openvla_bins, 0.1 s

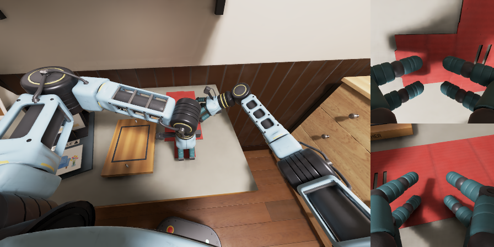R 32 -52 620, -84 27 48, 12 -76 64, 34, tips 19 -25 131, 19 25 131, -19 25 131, -19 -24 131. L -1 87 521, -2 47 88, -9 -88 47, 21, tips 19 19 109, 19 -18 109, -19 -18 109, -19 18 109. Base. Head 13 50. Camera 470, 0 -65 -76

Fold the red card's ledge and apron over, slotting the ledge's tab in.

128 128 128 128 128 128 79 128 128 128 128 128 128 128 128 128 128 128 128 128 132 123 131 128 128 52 128 128 128 128 128 128 128 128 128 128 128 128 128 128 128 128 128
